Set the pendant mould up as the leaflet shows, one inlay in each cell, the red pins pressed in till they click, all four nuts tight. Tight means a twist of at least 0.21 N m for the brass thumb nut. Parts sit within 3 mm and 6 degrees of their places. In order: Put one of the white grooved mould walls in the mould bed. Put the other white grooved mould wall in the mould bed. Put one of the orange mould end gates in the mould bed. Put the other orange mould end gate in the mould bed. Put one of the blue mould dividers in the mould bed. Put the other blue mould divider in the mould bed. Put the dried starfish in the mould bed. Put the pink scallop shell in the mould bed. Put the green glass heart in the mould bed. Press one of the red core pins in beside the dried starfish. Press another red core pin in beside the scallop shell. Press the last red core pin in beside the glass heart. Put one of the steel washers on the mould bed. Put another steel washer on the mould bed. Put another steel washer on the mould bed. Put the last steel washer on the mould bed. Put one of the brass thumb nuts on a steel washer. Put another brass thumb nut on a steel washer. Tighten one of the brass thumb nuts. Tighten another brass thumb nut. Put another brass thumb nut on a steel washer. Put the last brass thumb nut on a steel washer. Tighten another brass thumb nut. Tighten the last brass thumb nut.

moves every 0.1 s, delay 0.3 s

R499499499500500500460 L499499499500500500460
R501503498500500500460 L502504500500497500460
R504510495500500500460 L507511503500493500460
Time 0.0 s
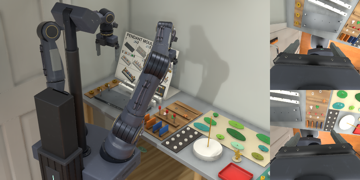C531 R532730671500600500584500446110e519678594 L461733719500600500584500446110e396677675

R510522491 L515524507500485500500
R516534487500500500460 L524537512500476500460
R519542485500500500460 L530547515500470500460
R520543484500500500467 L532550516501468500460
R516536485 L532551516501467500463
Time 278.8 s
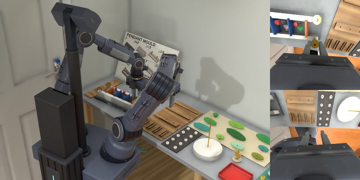C531 R536757641500600500579500438040e522685565 L500784694500600500579500439027e436683677

L499504500
L499505500
L499505500
L498505500
L499504499
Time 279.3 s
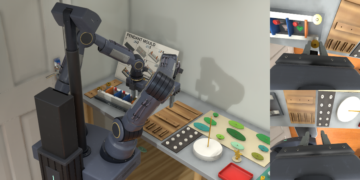C531 R536757641500600500579500438040e522685565 L500786694500600500579500439027e437684677

L499504499
L499505500
L499505500
L499505500
L499504499
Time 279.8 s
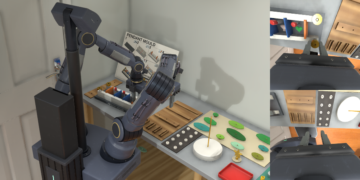C531 R536757641500600500579500438040e522685565 L500789694500600500579500439027e439684677

L498504500
L498504500
L499504500
L499503499
hold
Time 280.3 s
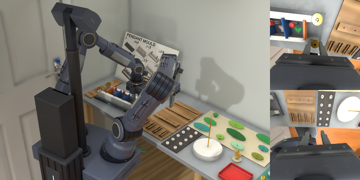C531 R536757641500600500579500438040e522685565 L500792694500600500579500439027e440685678

hold
L499500500500524500500
L499500500500548500500
L499500500500559500500
L499500500500559500500
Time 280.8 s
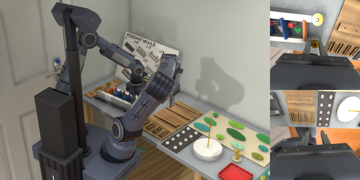C531 R536757641500600500579500438040e522685565 L500793694500600500577500436027e440686679

L499500500500560500500
L499500500500556500500
L499500500500536500500
hold
L499500500500502500500
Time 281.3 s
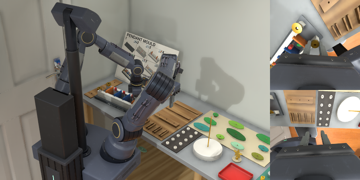C531 R536757641500600500579500438040e522685565 L500793694500600500473500404027e436689689

hold
hold
L499500500500500500510
L499500500500500500508
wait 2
L499499499
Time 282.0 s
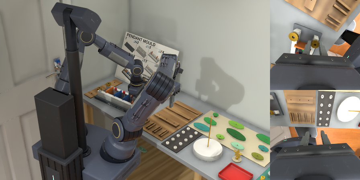C531 R536757641500600500579500438040e522685565 L500793694500600500461500408027e436689690

L499494499
L498488500
L494481505500498499500
L488479512500495500505
L476486525500491500500
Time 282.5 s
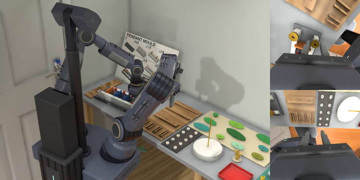C531 R536757641500600500579500438040e522685565 L500792695500600500461500408035e435688690

L466496537500487500500
L460501544500484500500
L460503544500484500500
L459503544500484500500
L458503546500484500500
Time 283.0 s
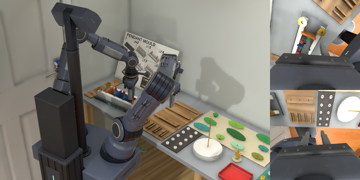C531 R536757641500600500579500438040e522685565 L488785707500600500476500403040e423685691

L459503546500484500500
L459504545500484500500
L458504546501483500500
L460503544501484500500
L461503543500484501500
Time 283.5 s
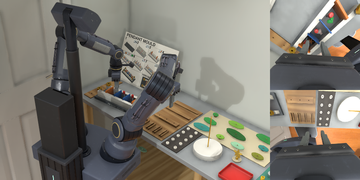C531 R536757641500600500579500438040e522685565 L467787731500600499506499400040e412686696

L462506541500485501500
L472512530500489500500
L481517519501493500500
L491517508501497500500
L497513503
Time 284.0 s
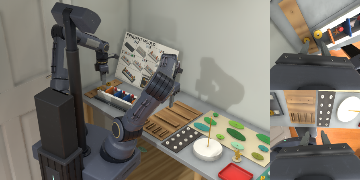C531 R536757641500600500579500438040e522685565 L447790754500600499534500406040e407690702

L500507499
hold
L500499499
hold
hold
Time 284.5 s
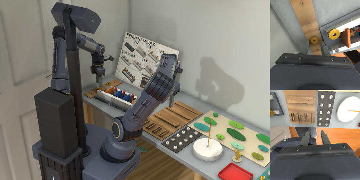C531 R536757641500600500579500438040e522685565 L443797757500600500538500407040e408693705

hold
L500499499
hold
L500499499
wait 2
R496502504500492500495 L500502500
R491505511500482500500 L499505500
R484510522500469500500 L498511501
R478514531500457500500 L498514501
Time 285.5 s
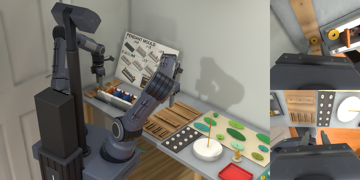C531 R536757641500600500581500442040e521685565 L444797757500600500538500407040e408693705

R475516537501449499500 L499516501
R474516538501446500500 L499514500
R474517537501446500500 L499509499
R474517538501446500500 L499505498500500500478
R474517538501446500500 L500502499
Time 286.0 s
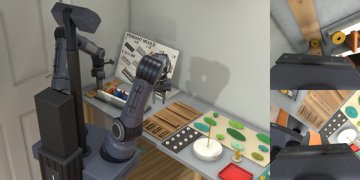C531 R525765658500600499599500516035e509675587 L443805758500600500538500407040e410696708

R474517538501445501500
R474517538501446501500e490506544
R474517538501446500500
R474516537501447500500
R477515535501450501500
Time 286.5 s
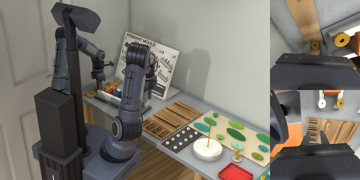C531 R511774678500600499540501592035e500675612 L443806758500600500538500407027e410696709

R482511527501462501500
R488507517501476500500
R495502506501489500500
R498500501
hold
